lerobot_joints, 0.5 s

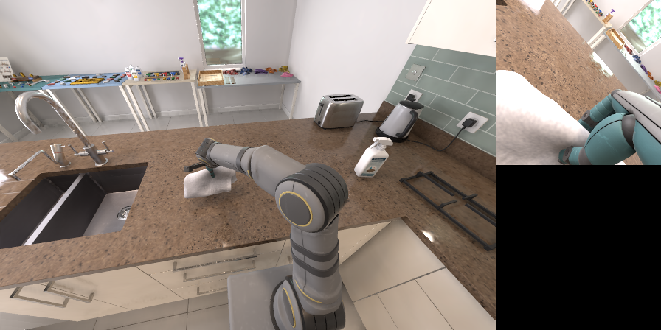R joints -2 17 32 97 -40 40 52, 515 213 132, 0 1 -100, 100 4 0, 7, tips 11 23 105, 18 41 105, 4 44 106. Torso joints 551. Base. Head -9 43. Camera 21 146 619, 72 -12 -68, -16 -99 0
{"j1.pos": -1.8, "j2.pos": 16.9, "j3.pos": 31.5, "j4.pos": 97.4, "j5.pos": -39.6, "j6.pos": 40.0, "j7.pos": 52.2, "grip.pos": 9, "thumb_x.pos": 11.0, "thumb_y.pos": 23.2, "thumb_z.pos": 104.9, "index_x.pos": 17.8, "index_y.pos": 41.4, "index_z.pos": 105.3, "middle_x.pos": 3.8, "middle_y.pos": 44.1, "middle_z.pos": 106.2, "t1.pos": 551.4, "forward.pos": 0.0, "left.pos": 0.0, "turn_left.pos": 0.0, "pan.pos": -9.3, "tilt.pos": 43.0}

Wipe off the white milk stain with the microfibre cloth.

{"j1.pos": 9.4, "j2.pos": 16.6, "j3.pos": 24.0, "j4.pos": 97.3, "j5.pos": -35.1, "j6.pos": 37.8, "j7.pos": 46.8, "grip.pos": 0, "thumb_x.pos": 17.2, "thumb_y.pos": 61.0, "thumb_z.pos": 87.0, "index_x.pos": 14.7, "index_y.pos": 18.0, "index_z.pos": 91.4, "middle_x.pos": 4.2, "middle_y.pos": 30.9, "middle_z.pos": 98.5, "t1.pos": 551.5, "forward.pos": -0.2, "left.pos": -0.1, "turn_left.pos": 0.0, "pan.pos": -9.3, "tilt.pos": 43.0}
